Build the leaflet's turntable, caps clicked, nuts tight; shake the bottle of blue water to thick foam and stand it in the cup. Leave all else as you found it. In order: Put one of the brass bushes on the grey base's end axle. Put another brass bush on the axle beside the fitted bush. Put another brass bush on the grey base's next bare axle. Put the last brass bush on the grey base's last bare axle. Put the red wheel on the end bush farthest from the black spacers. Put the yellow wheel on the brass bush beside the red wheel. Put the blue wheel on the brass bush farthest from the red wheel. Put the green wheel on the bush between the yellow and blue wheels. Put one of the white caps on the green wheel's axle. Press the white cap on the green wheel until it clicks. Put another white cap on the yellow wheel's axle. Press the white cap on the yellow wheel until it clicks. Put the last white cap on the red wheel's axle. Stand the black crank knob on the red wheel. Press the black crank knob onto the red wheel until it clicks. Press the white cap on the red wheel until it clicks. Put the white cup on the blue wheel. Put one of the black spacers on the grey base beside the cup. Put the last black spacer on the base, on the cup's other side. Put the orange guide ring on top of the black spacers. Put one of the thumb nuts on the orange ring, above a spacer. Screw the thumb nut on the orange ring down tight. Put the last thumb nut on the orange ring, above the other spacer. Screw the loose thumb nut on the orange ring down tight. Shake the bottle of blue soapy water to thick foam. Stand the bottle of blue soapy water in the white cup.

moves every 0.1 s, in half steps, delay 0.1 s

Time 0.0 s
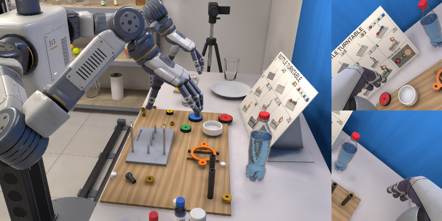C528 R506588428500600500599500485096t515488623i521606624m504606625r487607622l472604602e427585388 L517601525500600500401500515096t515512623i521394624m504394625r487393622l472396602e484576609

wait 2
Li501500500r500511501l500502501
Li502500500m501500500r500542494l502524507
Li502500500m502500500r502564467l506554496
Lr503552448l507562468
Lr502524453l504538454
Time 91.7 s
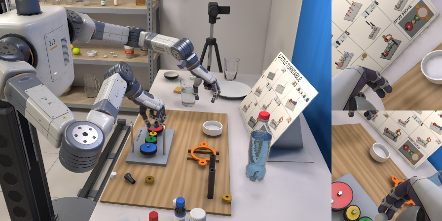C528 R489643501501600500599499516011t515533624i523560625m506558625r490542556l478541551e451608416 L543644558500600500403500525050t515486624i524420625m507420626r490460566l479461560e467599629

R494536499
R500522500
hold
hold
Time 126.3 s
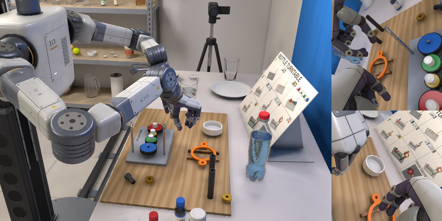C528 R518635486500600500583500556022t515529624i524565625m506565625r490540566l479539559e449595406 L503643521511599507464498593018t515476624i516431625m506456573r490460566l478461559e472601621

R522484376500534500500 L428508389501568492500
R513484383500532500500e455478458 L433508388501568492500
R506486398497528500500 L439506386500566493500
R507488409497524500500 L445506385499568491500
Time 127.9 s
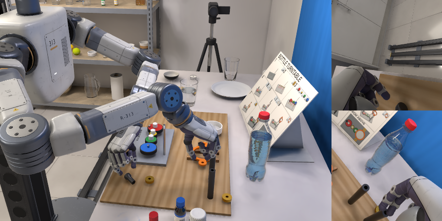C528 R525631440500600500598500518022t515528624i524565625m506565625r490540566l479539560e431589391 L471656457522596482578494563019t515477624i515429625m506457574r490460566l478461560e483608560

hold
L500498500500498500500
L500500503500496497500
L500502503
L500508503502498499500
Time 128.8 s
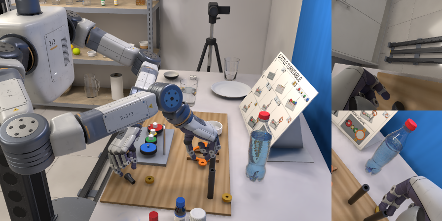C528 R525631440500600500598500518022t515528624i524565625m506565625r490540566l479539560e431589391 L471658458523596483576493565019t515477624i515429625m506457574r490460566l478461560e482608560

L500512500
L500512500
L500512500
L500510500
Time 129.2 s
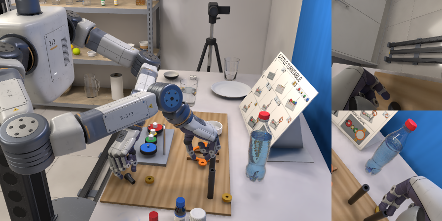C528 R525631440500600500598500518022t515528624i524565625m506565625r490540566l479539560e431589391 L471660458523596483576493565019t515477624i515429625m506457574r490460566l478461560e482610560

L500510500
L500510500
L500510500
hold
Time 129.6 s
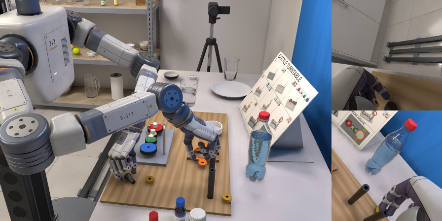C528 R525631440500600500598500518022t515528624i524565625m506565625r490540566l479539560e431589391 L471662458523596483576493565019t515477624i515429625m506457574r490460566l478461560e481611560

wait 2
Lt500495500i500505500
hold
Lt500495500i500505500
Lt500495500i500505500
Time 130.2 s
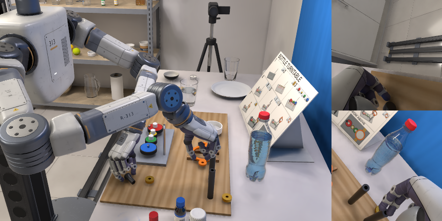C528 R525631440500600500598500518022t515528624i524565625m506565625r490540566l479539560e431589391 L471663458523596483576493565014t515474624i515432625m506457574r490460566l478461560e481611560

Lt500496500i500505500
Lt500496500i500505500
Lt500501500i500502500
Lt500494498i501507498m500500499r500500499l501500499
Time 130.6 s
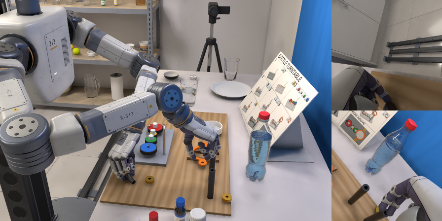C528 R525631440500600500598500518022t515528624i524565625m506565625r490540566l479539560e431589391 L471663458523596483576493565008t515470625i515437626m506457574r490460566l478461560e481611560

Lt501487496i502513496m500500497r500500497l501500497
Lt502482494i503516494
L500486500m500500497r500500497l501500497
L500462500t501483495i502516494m500500497r500500497l501499497
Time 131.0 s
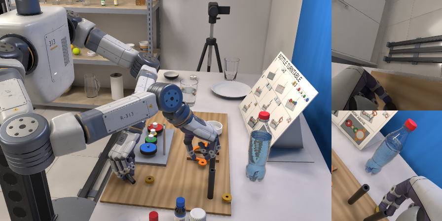C528 R525631440500600500598500518022t515528624i524565625m506565625r490540566l479539560e431589391 L471663458523596483576493565006t515469624i516439625m506457572r490460564l479461557e481611560

L500432500m500500497e519460499
L500408500m500500497r500500497l500500498
L502396506504496502500m500500497r500499497l500500498
L506394515510488510500
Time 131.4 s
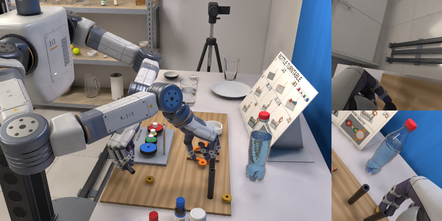C528 R525631440500600500598500518022t515528624i524565625m506565625r490540566l479539560e431590391 L471651458523596483576493565006t515469624i515439625m506456568r490460561l479460554e484604560

L511408529518476519500m500500497r500499497l500499498
L517428542525464529500
L521454554528456536500
L525474566526452540500m500499498r500499499l500499499
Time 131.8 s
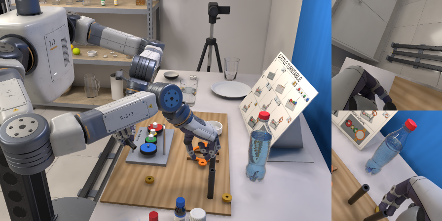C528 R525631440500600500598500518022t515528624i524565625m506565625r490540566l479539560e431589391 L472632464514599497566494575006t515469624i515439625m506456565r490459557l479459552e488595561

L527488572523452543500e506498564
L527496576520454545500e500512573
L527500576517454544500t502483495r499499499e495520579
L526504577512454545500e489526584
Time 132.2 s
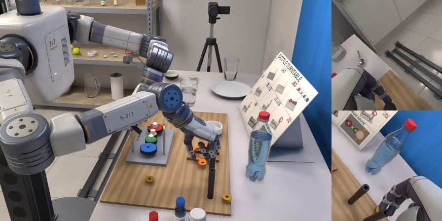C528 R525631440500600500598500518022t515528624i524565625m506565625r490540566l479539560e431589391 L476628478482598512539496592006t515469624i515439625m506455563r490458556l478459551e489594573

L527504579509454547500
L527504579505454548500
L526506582502452548500
L523506581496454547500
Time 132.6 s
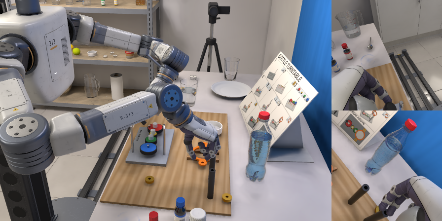C528 R525631440500600500598500518022t515528624i524565625m506565625r490540566l479539560e431589391 L480628494447585507508497600006t515469624i515439625m506455563r490458556l478458551e485600592

L522508583492454547500
L522512583489454547500e439530600
L521522581488456545500e432528595
L519536575484456543500e426534582
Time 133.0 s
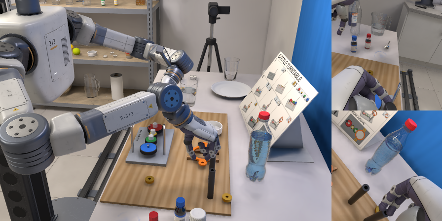C528 R525631440500600500598500518022t515528624i524565625m506565625r490540566l479539560e431589391 L484629510424563481475499597006t515469624i515439625m506455563r490458556l478458551e474608613

L516548560486466532500e434534559
R500500500 L510556542492482516500e456526528
L505552521e482518506
L501544509
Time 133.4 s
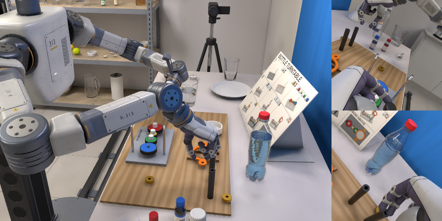C528 R525631440500600500598500518022t515528624i524565625m506565625r490540566l479539560e431589391 L487637522420542458454500589006t515469624i515439625m506455563r490458556l478458551e462614625

L501530502
L500514500
hold
hold
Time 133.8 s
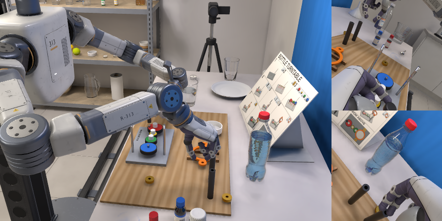C528 R525631440500600500598500518022t515528624i524565625m506565625r490540566l479539560e431590391 L487643523420542458454500589006t515469624i515439625m506455563r490458556l478458551e460616625

L500500500
hold
L500502497
L501504494
L501506494
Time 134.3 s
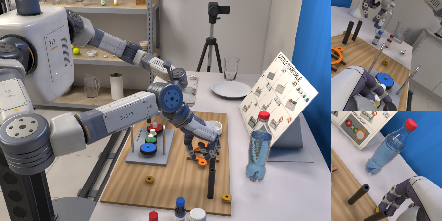C528 R525631440500600500598500518022t515528624i524565625m506565625r490540566l479539560e431590391 L487644523420542458454500589006t515469624i515439625m506455563r490458556l478458551e460616625

L500508497
L500510500
L498512501
L500510500
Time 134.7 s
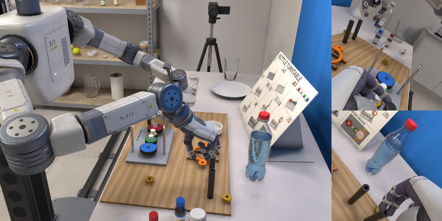C528 R525631440500600500598500518022t515528624i524565625m506565625r490540566l479539560e431590391 L487646522420542458454500589006t515469624i515439625m506455563r490458556l478458551e461617624

L500510500
L501510502
L501510502
L500500500
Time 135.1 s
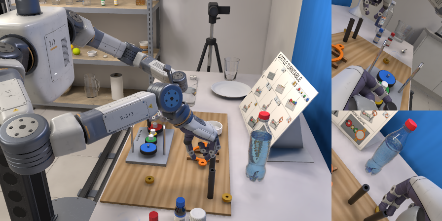C528 R525631440500600500598500518022t515528624i524565625m506565625r490540566l479539560e431590391 L487647522420542458454500589006t517469624i515439625m506455563r490458556l478458551e460618623

hold
hold
hold
hold
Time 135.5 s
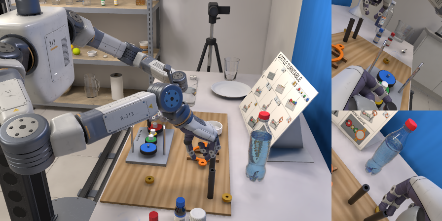C528 R525632440500600500598500518022t515528624i524565625m506565625r490540566l479539560e431590391 L487647522420542458454500589006t517469624i515439625m506455563r490458556l478458551e460618623

hold
hold
L500498500t500483494r500499500
L500496500
hold
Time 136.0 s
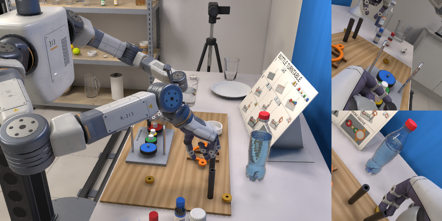C528 R525631440500600500598500518022t515528624i524565625m506565625r490540566l479539560e431590391 L487647522420542458454500589006t516469624i515439625m506455563r490457556l478458551e460618623

L500500497
L500504497
L499506498
L500508500
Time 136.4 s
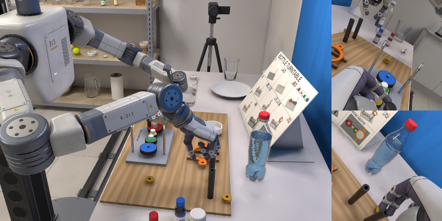C528 R525631440500600500598500518022t515528624i524565625m506565625r490540566l479539560e431590391 L487647522420542458454500589006t516469624i515439625m506455563r490457556l478458551e460618623

L500510500
L500500500
Lt498484495
hold
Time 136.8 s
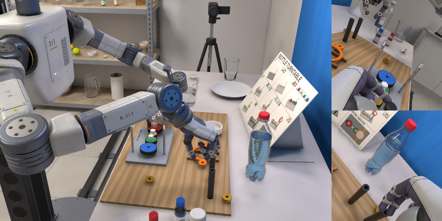C528 R525631440500600500598500518022t515528624i524565625m506565625r490540566l479539560e431590391 L487647522420542458454500589006t517468624i515439625m506455563r490457556l478458551e460618623

hold
hold
hold
L500500500
L500498500
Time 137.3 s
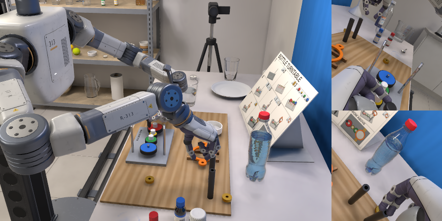C528 R525631440500600500598500518022t515528624i524565625m506565625r490540566l479539560e431590391 L487647522420542458454500589006t516469624i515439625m506455563r490457556l478458551e460618623

L501496502
L501498504
L499500506
L500504503
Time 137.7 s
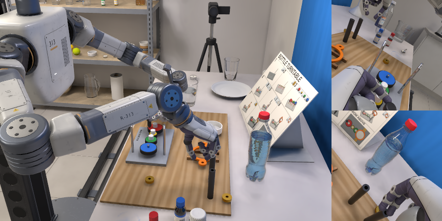C528 R525631440500600500598500518022t515528624i524565625m506565625r490540566l479539560e431590391 L487647522420542458454500589006t515468624i515439625m506455563r490457556l478458551e460618623

L501506502
L500510500
L500500500
hold
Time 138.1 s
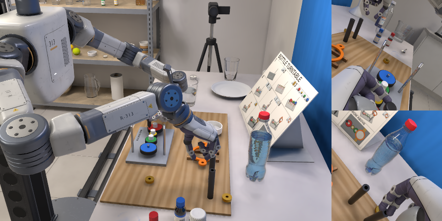C528 R525631440500600500598500518022t515528624i524565625m506565625r490540566l479539560e431590391 L487647523420542458454500589006t516469624i515439625m506455563r490457556l478458551e460618623

hold
hold
hold
hold
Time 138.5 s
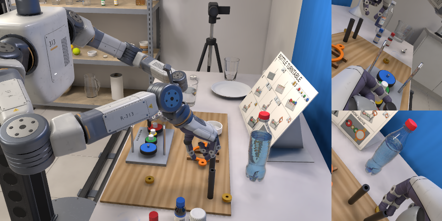C528 R525631440500600500598500518022t515528624i524565625m506565625r490540566l479539560e431590391 L487647523420542458454500589006t515469624i515439625m506455563r490457556l478458551e460618624

hold
L500498500
L500496500
L497496500
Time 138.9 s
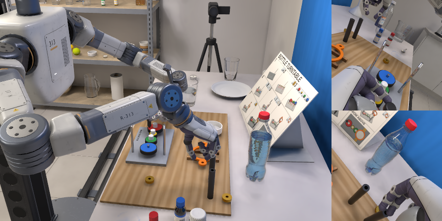C528 R525631440500600500598500518022t515528624i524565625m506565625r490540566l479539560e431590391 L487647523420542458454500589006t514468624i515439625m506455563r490457556l478458551e460618624

L496498498
L498504497t502483495
L499508498
L500510500
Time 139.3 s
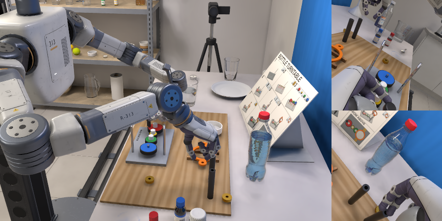C528 R525631440500600500598500518022t515528624i524565625m506565625r490540566l479539560e431590391 L487647522420542458454500589006t514469624i515439625m506455563r490457556l478458551e460618624

L501510502
L500500500
L500498500
hold
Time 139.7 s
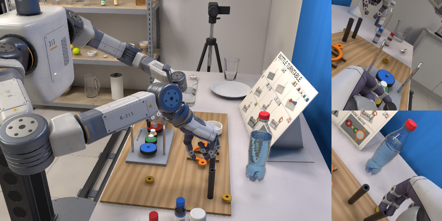C528 R525631440500600500598500518022t515528624i524565625m506565625r490540566l479539560e431590391 L487647522420542458454500589006t515468624i515439625m506455563r490457556l478458551e460618623

hold
hold
hold
L501500502
L501498502
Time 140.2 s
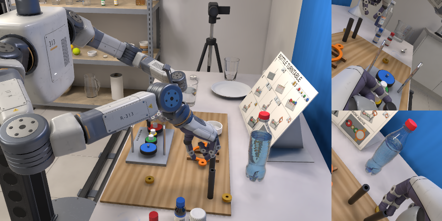C528 R525631440500600500598500518022t515528624i524565625m506565625r490540566l479539560e431590391 L487647522420542458454500589006t515469624i515439625m506455563r490457556l478458551e460618623

L501496502
L504496499
L506500498
L504504499
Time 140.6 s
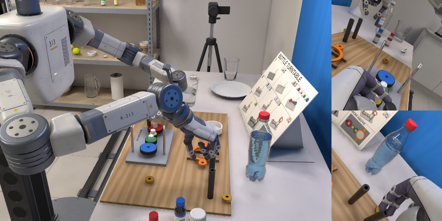C528 R525631440500600500598500518022t515528624i524565625m506565625r490540566l479539560e431590391 L487646523420542458454500589006t515468624i515439625m506455563r490457556l478458551e460618624

L500508500
L500510500
L500512500
L500500500
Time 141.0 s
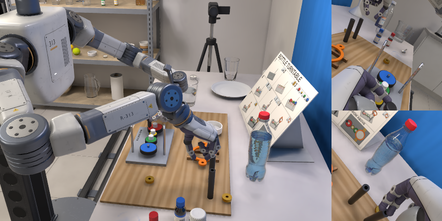C528 R525631440500600500598500518022t515528624i524565625m506565625r490540566l479539560e431590391 L488647522420542458454500589006t516468624i515439625m506455563r490457556l478458551e460618623

hold
hold
hold
hold
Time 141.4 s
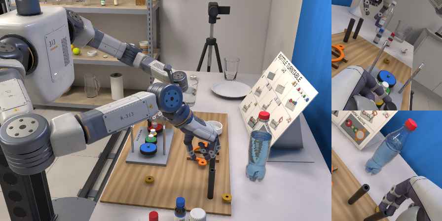C528 R525632440500600500598500518022t515528624i524565625m506565625r490540566l479539560e431590391 L488647522420542458454500589006t516468624i515439625m506455563r490457556l478458551e460618623

hold
L498492501
L498484501t499483494i503516495
L498480501
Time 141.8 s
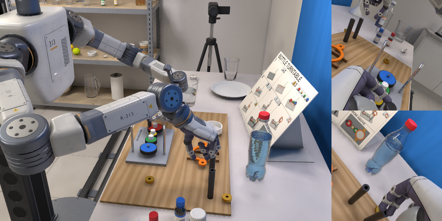C528 R525631440500600500598500518022t515528624i524565625m506565625r490540566l479539560e431590391 L487647522420542458454500589006t516468624i515439625m506455563r490457556l478458551e460618623

L498484501
L500490500
hold
hold
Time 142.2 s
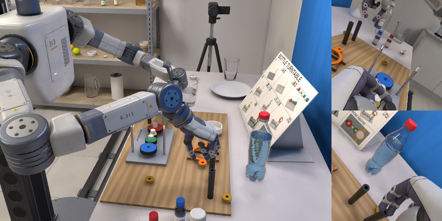C528 R525631440500600500598500518022t515528624i524565625m506565625r490540566l479539560e431590391 L487643523420542458454500589006t513468624i516438626m506455563r490457556l478458551e460617624

Lt503484495i502517494
hold
L500500500501500502500
L500500500505500504500
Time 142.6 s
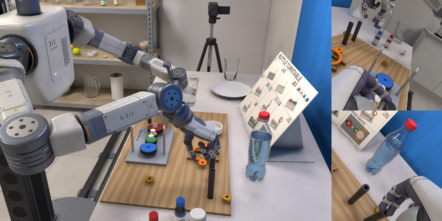C528 R525631440500600500598500518022t515528624i524565625m506565625r490540566l479539560e431590391 L487643523420542458454500589006t514468624i516438626m506455563r490457556l478458551e460617624

L500502500510500503500
L500502500510500503500
L498502501511500505500
L500502503511500505500
